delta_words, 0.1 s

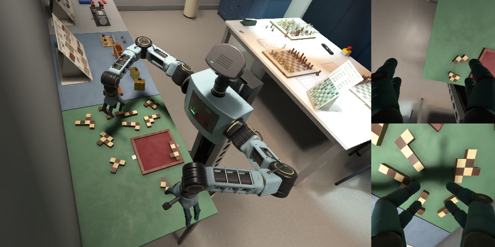R -220 954 822, 1 100 -1, -50 0 -87, 41, tips 19 -28 131, 19 29 131, -19 29 131, -19 -29 131. L 131 790 282, 0 100 0, -60 0 80, 112, tips 19 66 131, 19 -66 131, -19 -66 131, -19 66 131. Base. Camera 1101, 14 76 63, 98 -18 0

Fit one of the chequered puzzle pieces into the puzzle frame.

R left 39 down 50 away 57 cw 19 close 9t500507498i500491498m500491498r500509498 L right 0 B500500500
